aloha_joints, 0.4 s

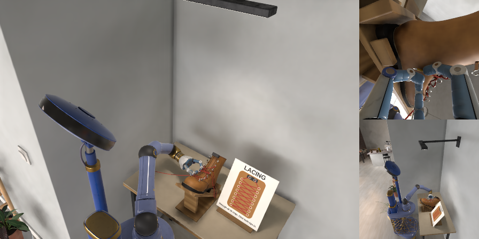R joints -44 58 -26 77 -44 101 130, 515 18 946, -16 -98 -11, 0 -11 99, 10, tips 0 2 121, 16 8 132, -17 9 133. Torso joints 439. Base. Camera -517 -618 2174, 65 50 -57, 62 -79 2
[-0.767, 1.008, -0.462, 1.350, -0.765, 1.760, 2.269, 0.07, 0.000, 0.002, 0.121, 0.016, 0.008, 0.132, -0.017, 0.009, 0.133, 0.439, 0.000, 0.000, 0.000]

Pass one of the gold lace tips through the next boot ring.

[-0.770, 1.019, -0.459, 1.321, -0.761, 1.779, 2.258, 0.13, 0.000, -0.016, 0.132, 0.015, 0.009, 0.132, -0.015, 0.009, 0.133, 0.439, 0.000, 0.000, 0.000]
